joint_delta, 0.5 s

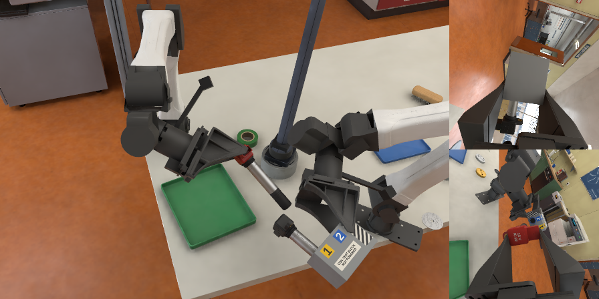R joints 27 -2 97 52 27 65, 257 -10 303, -18 91 -38, 40 42 82, 52. L joints 67 -32 140 37 166 -30, 277 227 212, 95 26 -20, 16 14 98, 60. Camera 765 219 895, -61 -31 -73, -46 89 1

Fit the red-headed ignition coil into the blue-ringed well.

R574563486327546642490 L500500500500500500490
